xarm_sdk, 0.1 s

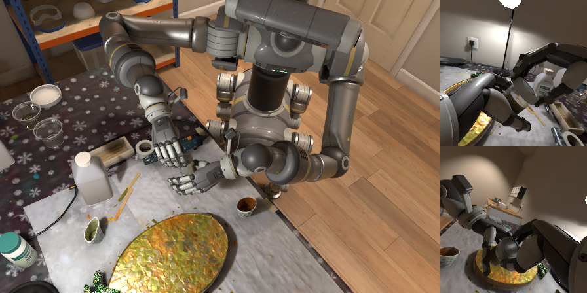R 677 -232 203, 33 47 -82, 85 22 47, 38, tips 13 14 104, 18 65 105, 4 64 105, -11 58 102, -23 60 92. L 689 -229 160, -32 -76 -56, -89 45 -10, 69, tips 13 1 105, 17 -82 105, 3 -80 105, -10 -80 102, -23 -82 89. Camera 1160 -111 911, -61 -4 -79, -15 99 7
right.set_servo_cartesian([676.9, -232.4, 202.6, 150.1, -19.0, 114.8])
right.set_gripper_position(405)
right.move_thumb(13.0, 13.5, 104.4)
right.move_index(17.6, 65.3, 105.3)
right.move_middle(3.5, 63.8, 105.0)
right.move_ring(-10.8, 57.5, 102.0)
right.move_little(-23.3, 59.8, 91.8)
left.set_servo_cartesian([688.5, -229.1, 159.6, -170.1, -55.2, -125.0])
left.set_gripper_position(732)
left.move_thumb(12.9, 1.0, 105.1)
left.move_index(17.3, -82.1, 105.4)
left.move_middle(3.5, -79.9, 105.2)
left.move_ring(-10.3, -80.3, 102.1)
left.move_little(-23.2, -81.6, 89.1)

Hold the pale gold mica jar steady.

right.set_servo_cartesian([677.5, -232.5, 202.2, 150.2, -19.1, 114.7])
right.set_gripper_position(242)
right.move_thumb(15.6, 37.3, 98.3)
right.move_index(16.7, 49.4, 101.5)
right.move_middle(4.2, 54.2, 102.2)
right.move_little(-23.2, 59.7, 91.8)
left.set_servo_cartesian([683.2, -242.5, 148.6, -170.0, -55.2, -124.9])
left.set_gripper_position(595)
left.move_thumb(12.9, -8.0, 104.1)
left.move_index(17.3, -77.1, 105.4)
left.move_middle(3.5, -71.9, 105.2)
left.move_ring(-10.3, -72.3, 102.1)
left.move_little(-23.2, -73.6, 92.1)
